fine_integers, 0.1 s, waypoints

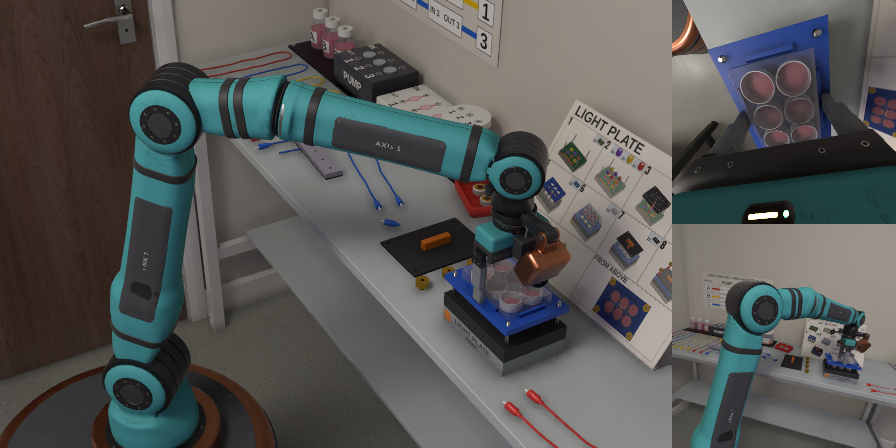R 606 -392 110, 0 0 -100, 99 11 0, 98. Base. Camera -118 -1504 1110, 30 77 -56, 93 -37 -2
60623,-39241,10951,-20924,-23407,40,9801,0,0,0

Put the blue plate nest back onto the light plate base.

60613,-39249,9496,-20968,-23402,-21,8810,20,-86,0
